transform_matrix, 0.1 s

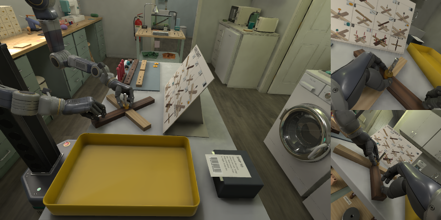R 379 -179 842, 46 21 -86, 78 36 50, 10, tips 15 35 124, 24 60 126, 6 60 125, -10 40 66, -21 39 60. L 474 -82 836, 18 -81 -56, -98 -18 -7, 13, tips 15 -27 124, 15 -64 125, 7 -45 63, -10 -43 56, -22 -42 50. Base. Camera 615 -716 1276, 6 81 -58, 100 -2 6
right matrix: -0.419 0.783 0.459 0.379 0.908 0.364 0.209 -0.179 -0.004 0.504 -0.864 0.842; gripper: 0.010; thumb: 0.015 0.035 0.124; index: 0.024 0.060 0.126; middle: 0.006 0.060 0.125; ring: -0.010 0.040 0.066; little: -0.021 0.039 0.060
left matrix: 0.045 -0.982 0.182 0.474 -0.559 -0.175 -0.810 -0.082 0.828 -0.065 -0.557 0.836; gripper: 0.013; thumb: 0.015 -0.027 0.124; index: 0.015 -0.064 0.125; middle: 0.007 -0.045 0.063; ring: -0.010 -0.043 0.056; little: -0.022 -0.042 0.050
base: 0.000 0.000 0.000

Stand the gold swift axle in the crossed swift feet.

right matrix: -0.420 0.786 0.454 0.379 0.908 0.366 0.206 -0.180 -0.005 0.499 -0.867 0.838; gripper: 0.023; thumb: 0.013 0.022 0.126; index: 0.023 0.060 0.125; ring: -0.010 0.040 0.067
left matrix: 0.049 -0.983 0.179 0.475 -0.561 -0.176 -0.809 -0.083 0.826 -0.061 -0.560 0.835; gripper: 0.012; thumb: 0.015 -0.026 0.124; little: -0.021 -0.041 0.051
